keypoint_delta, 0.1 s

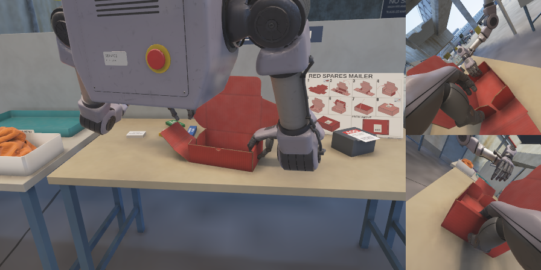R 191 486 994, -19 98 10, -88 -21 42, 4, tips 16 44 121, 22 63 125, 5 64 125, -12 66 121, -33 72 109. L -93 355 1117, 24 97 0, -90 22 37, 46, tips 15 -17 125, 23 -77 126, 5 -77 125, -13 -77 121, -34 -78 109. Base. Camera 520, -1 37 93, 100 4 0

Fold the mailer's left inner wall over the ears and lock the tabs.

R498506499496498501504500498t503513495i499491497m500494498r500498499l500500500 L462501529496502478503494476t500500500i500500500m500500500r500500500l500500500
